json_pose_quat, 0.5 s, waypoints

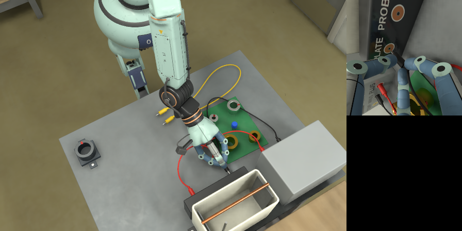R 616 -77 52, 73 16 -67, -68 21 -70, 11, tips 0 -21 146, 9 4 144, -9 4 144. Base. Camera 901 -347 1028, -44 20 -87, 49 87 -5
{"arm": {"position": [0.616, -0.077, 0.052], "rotation": [0.358, -0.598, 0.689, -0.198], "gripper": 0.011, "thumb": [0.000, -0.021, 0.146], "index": [0.009, 0.004, 0.144], "middle": [-0.009, 0.004, 0.144]}, "base": [0.000, 0.000, 0.000]}

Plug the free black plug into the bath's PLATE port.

{"arm": {"position": [0.635, -0.078, 0.055], "rotation": [0.358, -0.597, 0.689, -0.198], "gripper": 0.000, "index": [0.002, 0.004, 0.141], "middle": [-0.003, 0.003, 0.141]}}
